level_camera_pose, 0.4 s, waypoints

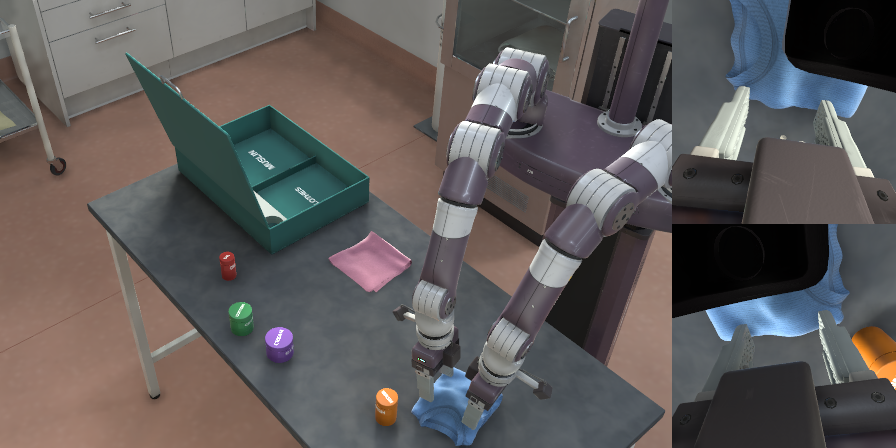R 195 1261 955, 10 99 -6, -60 1 -80, 64. L 271 1261 893, -11 99 7, 60 1 80, 64. Base. Camera 1317, 0 66 75, 100 0 0
R549815489510599494440501420064 L568815473489599507560501580064 B500500500

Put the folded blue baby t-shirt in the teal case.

R549817490510599494440501420064 L568818474490599507560501580061
